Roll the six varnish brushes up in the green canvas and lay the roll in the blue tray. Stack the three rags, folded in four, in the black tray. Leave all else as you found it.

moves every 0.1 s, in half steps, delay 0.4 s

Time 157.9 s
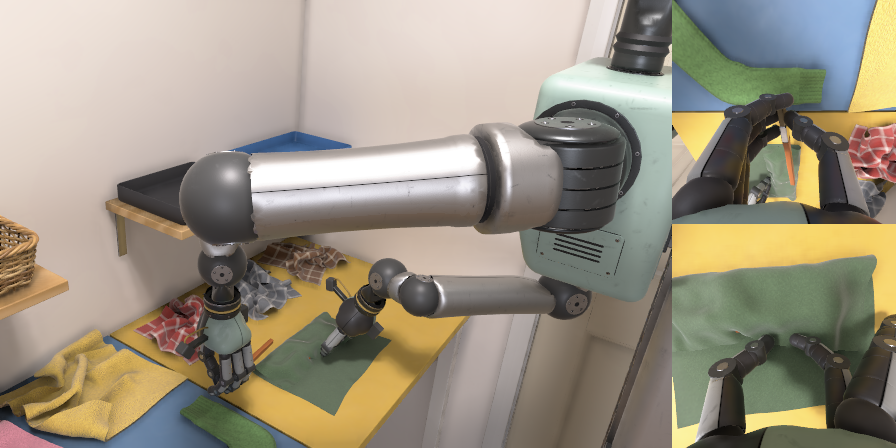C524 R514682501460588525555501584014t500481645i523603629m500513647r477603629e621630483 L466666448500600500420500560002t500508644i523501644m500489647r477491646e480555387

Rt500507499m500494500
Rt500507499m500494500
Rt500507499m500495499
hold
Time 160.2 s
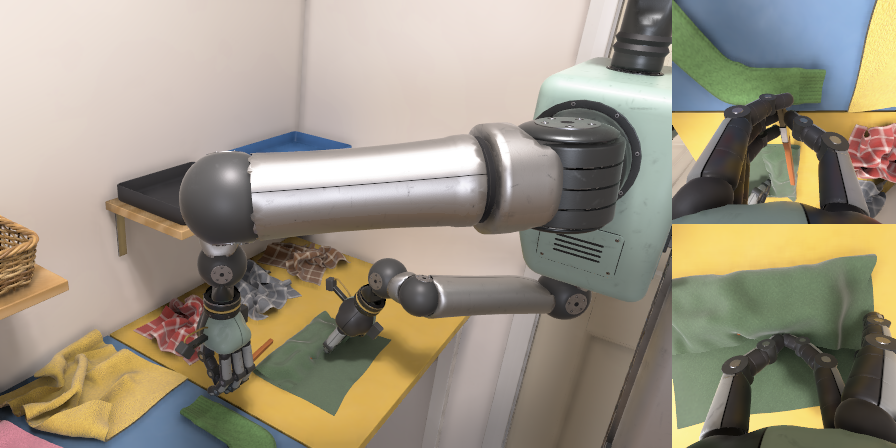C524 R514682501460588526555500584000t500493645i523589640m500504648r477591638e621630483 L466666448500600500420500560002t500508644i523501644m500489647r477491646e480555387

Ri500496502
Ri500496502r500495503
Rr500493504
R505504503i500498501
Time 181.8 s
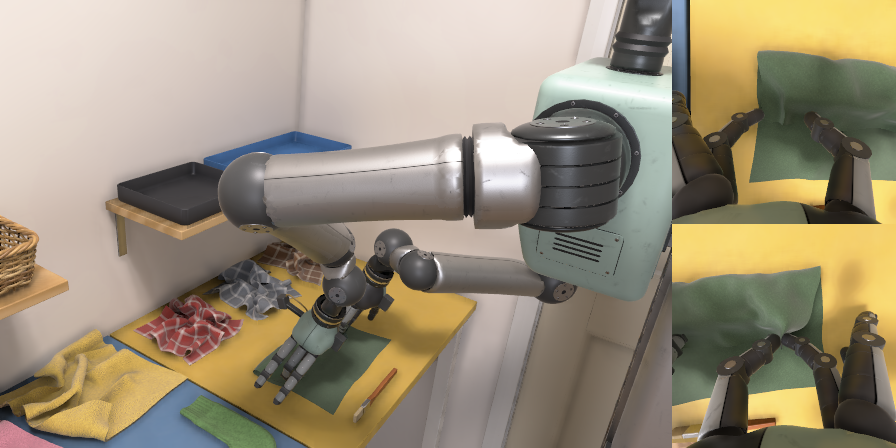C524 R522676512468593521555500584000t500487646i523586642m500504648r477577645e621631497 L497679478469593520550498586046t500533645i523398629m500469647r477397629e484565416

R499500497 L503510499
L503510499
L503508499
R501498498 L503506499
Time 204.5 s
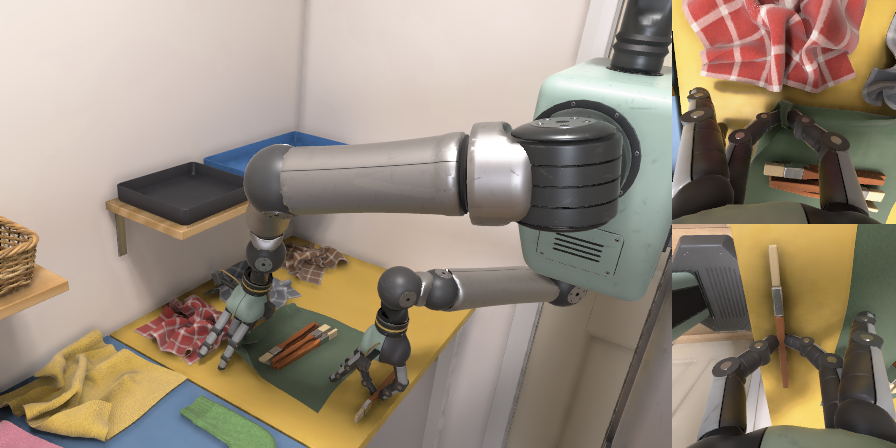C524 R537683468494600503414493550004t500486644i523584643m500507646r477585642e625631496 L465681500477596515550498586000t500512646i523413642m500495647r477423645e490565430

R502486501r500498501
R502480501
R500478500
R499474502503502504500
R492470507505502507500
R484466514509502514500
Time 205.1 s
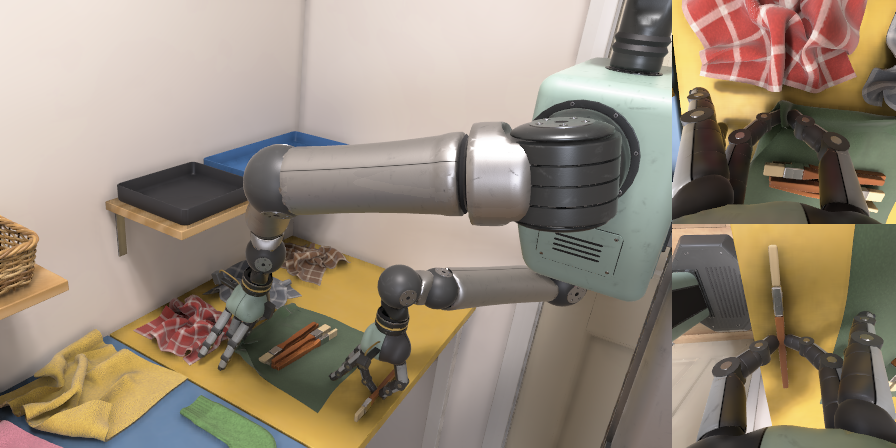C524 R537681468494600503414493550004t500486644i523584643m500507646r477581644e625631496 L465681500477596515550498586000t500512646i523413642m500495647r477423645e490565430

R473464522514504521500
R465468531516506525500
R454476539517506527500
R446484546519506528500
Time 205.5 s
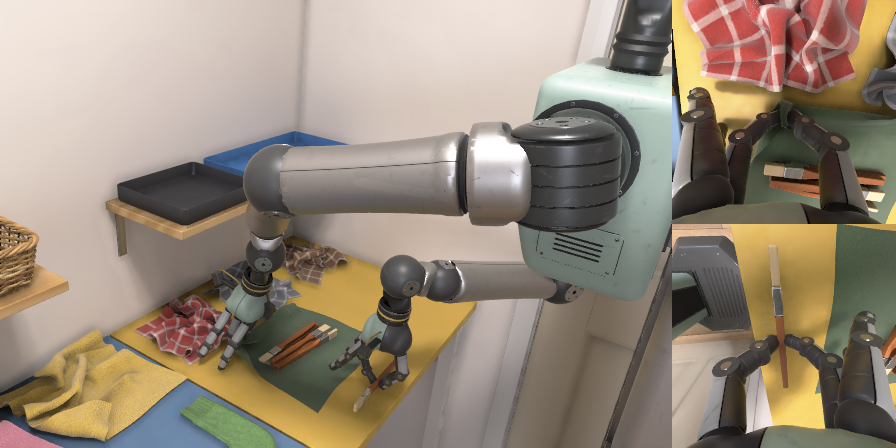C524 R535675469490599506415488551004t500486644i523584643m500507646r477580644e623631501 L465681500477596515550498586000t500512646i523413642m500495647r477423645e490565430

R443490551519504528500
R441494552517504527500
R442496550517504527500
R441496552519504528500
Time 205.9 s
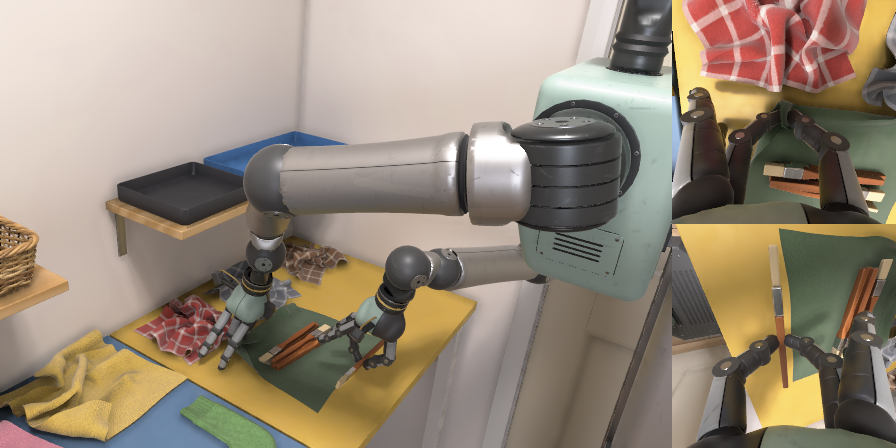C524 R527669476474595518420469551004t500486644i523584643m500507646r477580644e617627515 L465681500477596515550498586000t500512646i523413642m500495647r477423645e490565430

R442496550517504527500
R446498546516504525500
R457502538514504521500
R470508527509502514500
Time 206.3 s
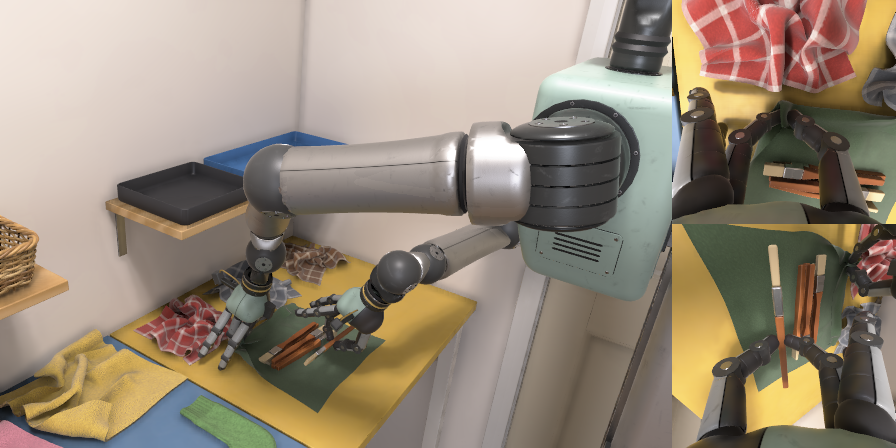C524 R512668489454582534433443547003t500486644i523584643m500507646r477580644e599612536 L465681500477596515550498586000t500512646i523413642m500495647r477423645e490565430

R483516516505502507500
R494520506
R497520501
R500518500
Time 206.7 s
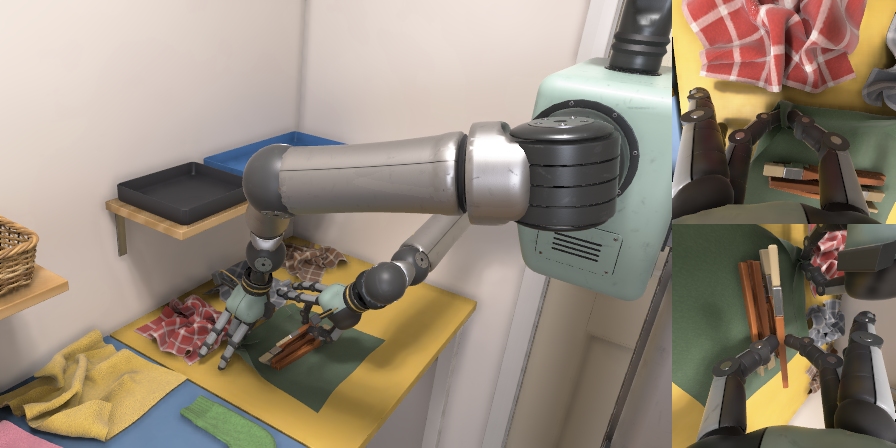C524 R501669499442569544445427541003t500486644i523584643m500507646r477580644e586601542 L465681500477596515550498586000t500512646i523413642m500495647r477423645e490565430

R500514500
R502508501
hold
hold
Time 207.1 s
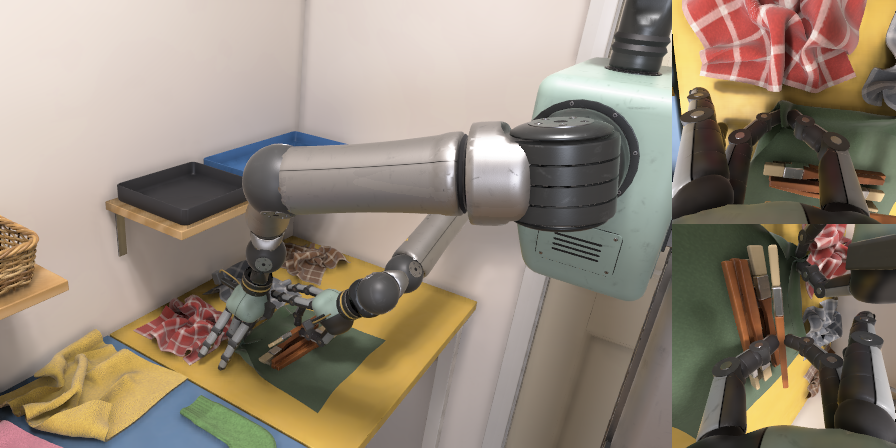C524 R498673501441567545447426541003t500486644i523584643m500507646r477580644e585602540 L465681500477596515550498586000t500512646i523413642m500495647r477423645e490565430

hold
R503502499
R503504499
hold
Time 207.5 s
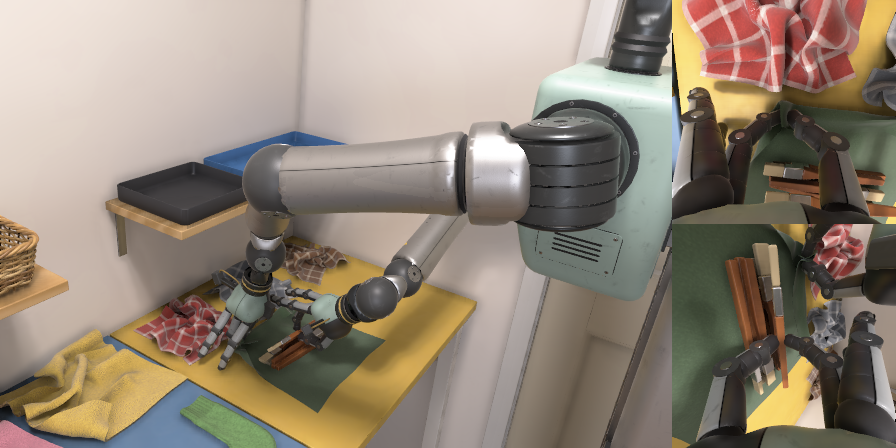C524 R498675501441567545447426541003t500486644i523584643m500507646r477580644e585602540 L465681500477596515550498586000t500512646i523413642m500495647r477423645e490565430

hold
hold
R504498497t500509496m500487494r500499500
R505496496t500504499i500501499m500495498
R504494497t500499500i500501500m500501500r500501500
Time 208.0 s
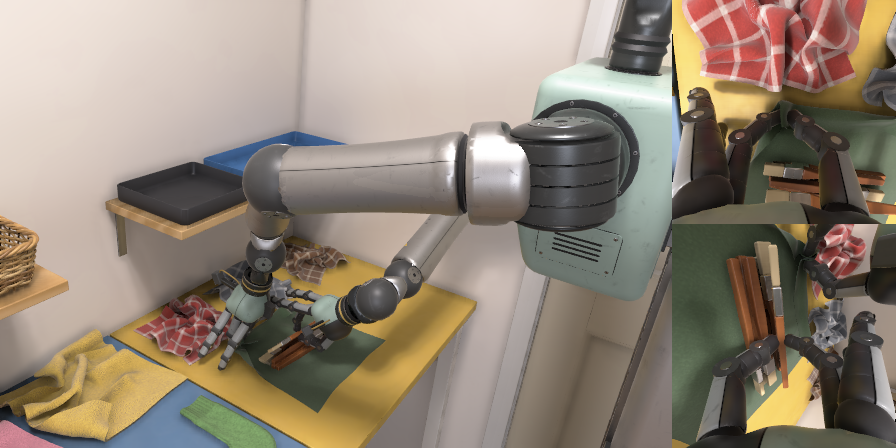C524 R499676501441567545447426541003t500486644i523584643m500507646r477580644e585602539 L465681500477596515550498586000t500512646i523413642m500495647r477423645e490565430

R504494497i500501500r500501500
R504494497t500499500
R504494497t500499500m500500499
R504494497t500497500i500504498m500503500r500504498
Rt500492500i500508495m500510500r500509495
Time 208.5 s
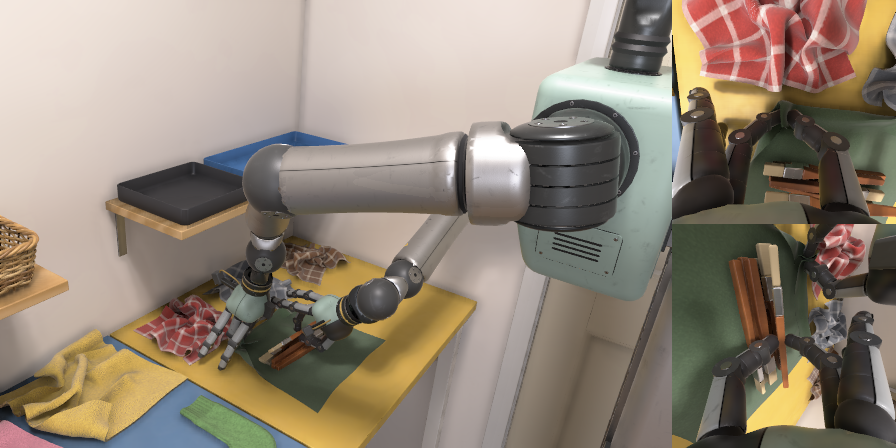C524 R499675501441567545447426541006t500485644i523583644m500509647r477580644e585602540 L465681500477596515550498586000t500512646i523413642m500495647r477423645e490565430

Rt500491500i500508494m500511500r500515491
R503498499t500494500i500512492r500515490
Rt500498500i500507495m500504500r500512491
Rt500501500i500507494r500508493
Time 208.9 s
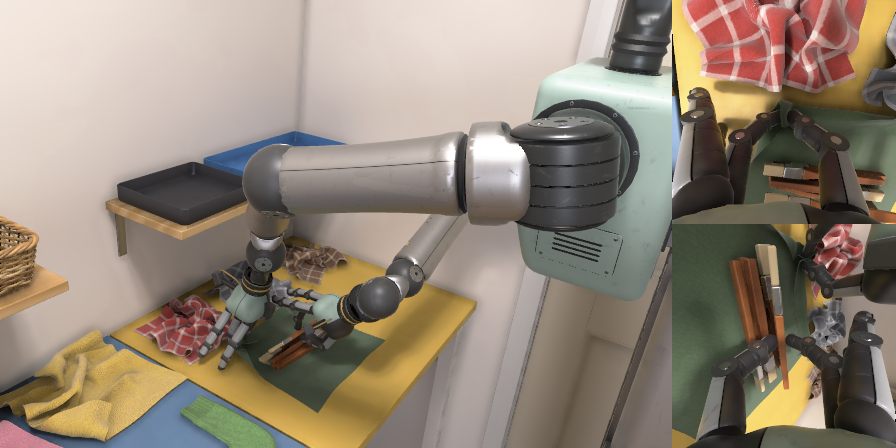C524 R499674500441567545447426541009t500483645i523584643m500509646r477581644e585602540 L465681500477596515550498586000t500512646i523413642m500495647r477423645e490565430

Rt500502500i500509492r500504496
Rr500504496
Ri500509493
Rr500504496e507508495
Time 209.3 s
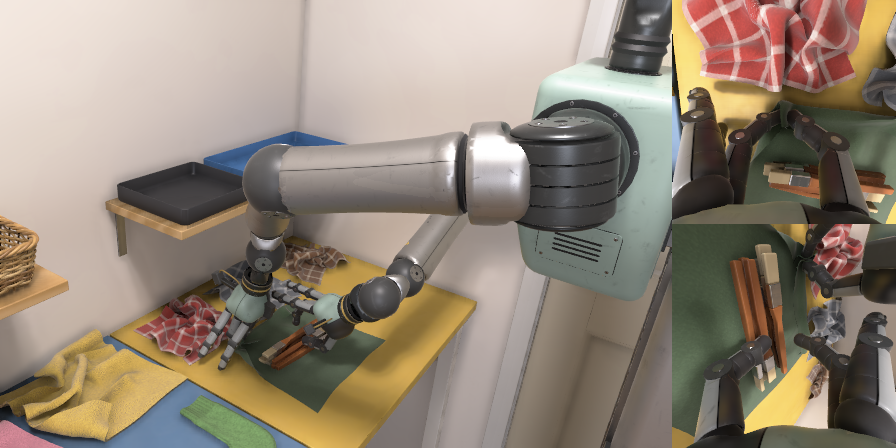C524 R499674500441567545447426541026t500476645i523593637m500520646r477597634e585602540 L465681500477596515550498586000t500512646i523413642m500495647r477423645e490565430

Ri500504496e513518489
Ri500502498e516524486
Re516524483
R503500499e516526479
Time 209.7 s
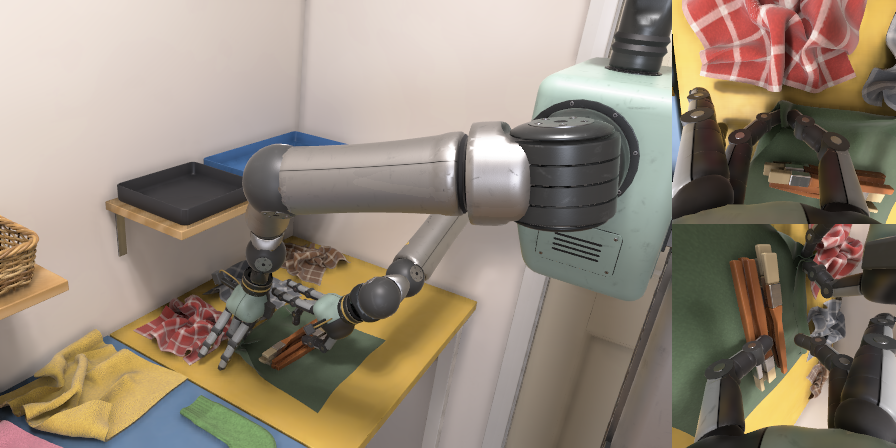C524 R499674500441567545447426541024t500478645i523599632m500520646r477598633e585602539 L465681500477596515550498586000t500512646i523413642m500495647r477423645e490565430

Rr500504496e518528475
R504500497e519528472
R503498499500500500500e520530470
R503500499e525532466
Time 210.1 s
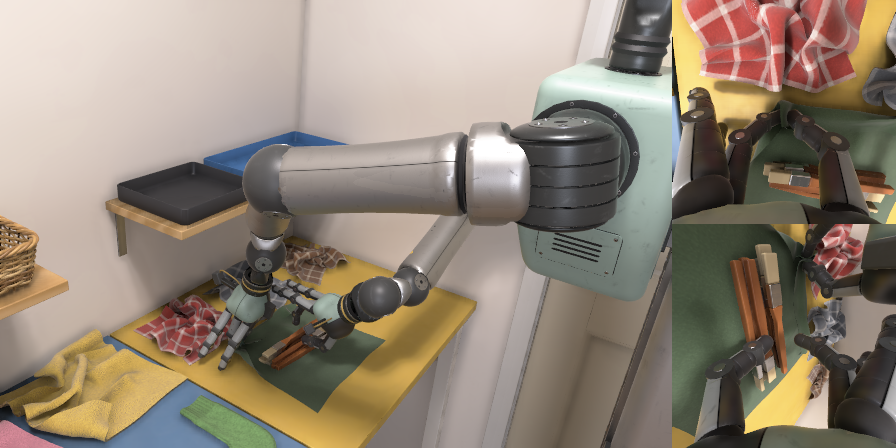C524 R499674500441567545447426541024t500478645i523602629m500520646r477597634e588606537 L465681500477596515550498586000t500512646i523413642m500495647r477423645e490565430

R504500500t500497500m500504500r500504497e521528468
R506496497t500493500m500508500e509514482
R507494495t500490500m500511500
R508490493500500500500t500488500m500512500r500504496
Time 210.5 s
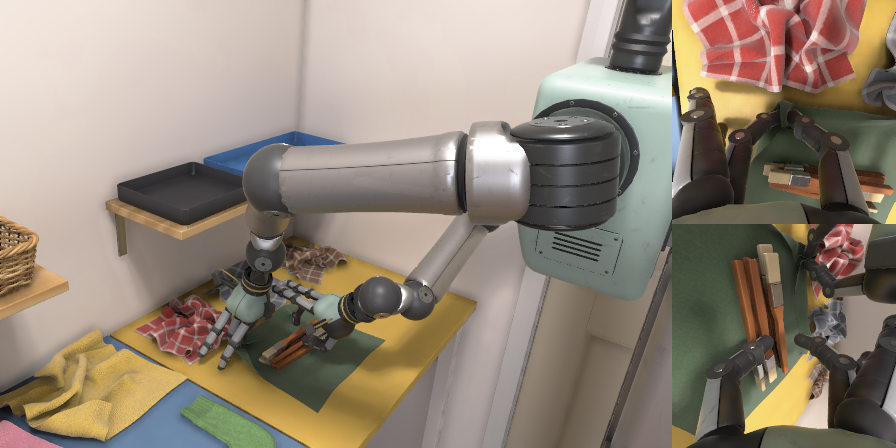C524 R499674500441567545447426541024t500478645i523603629m500520646r477597634e593614530 L465681500477596515550498586000t500512646i523413642m500495647r477423645e490565430

R511488492497500496500t500487500m500512500r500504497
R511486492494500490500t500487500m500512500
R508484493488500485500t500488500m500511500
R505484496482500479500
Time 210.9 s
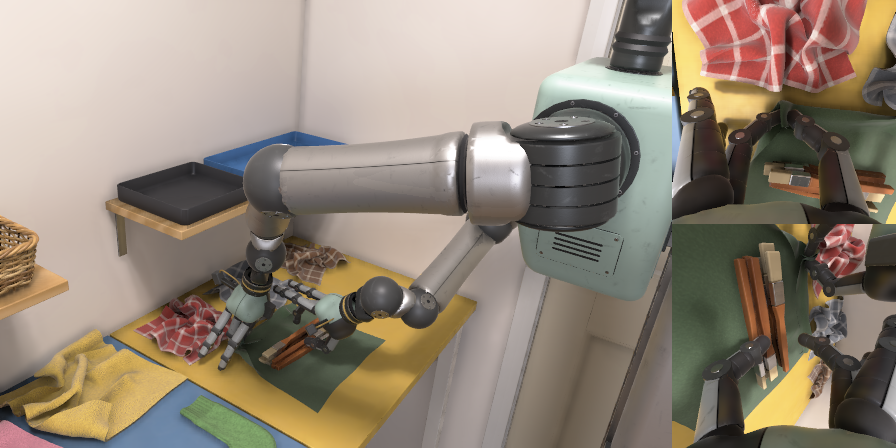C524 R500674500441567545447426541038t500472645i523603629m500528646r477599632e594615528 L465681500477596515550498586000t500512646i523413642m500495647r477423645e490565430

R503484499479500475500
R501488503480500474500
R497492505480500474500
R495498509480500474500
